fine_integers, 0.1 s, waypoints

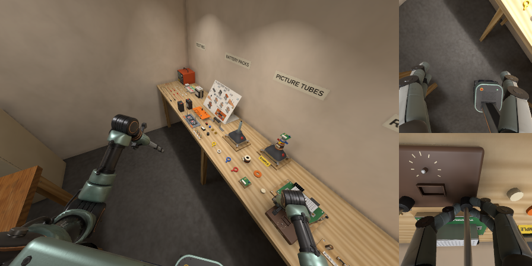R 470 -380 53, 23 -25 -94, 73 68 0, 15, tips 0 -17 144, 12 16 146, -12 15 145. L 538 366 303, 31 2 -95, -1 -100 -3, 126, tips 0 75 145, 12 -74 147, -12 -74 147. Base. Head 11 43. Camera 134 15 853, 71 13 -69, 18 -98 0
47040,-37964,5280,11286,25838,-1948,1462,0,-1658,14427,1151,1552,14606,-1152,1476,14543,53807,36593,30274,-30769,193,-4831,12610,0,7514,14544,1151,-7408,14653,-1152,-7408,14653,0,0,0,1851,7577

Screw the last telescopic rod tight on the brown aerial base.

47159,-37672,5281,19699,20878,-3497,0,0,791,13176,1151,-546,13708,-1152,-328,13790,53799,36558,30277,-30829,142,-4738,12610,0,7515,14544,1151,-7410,14652,-1152,-7410,14652,1,-1,3,1851,7577
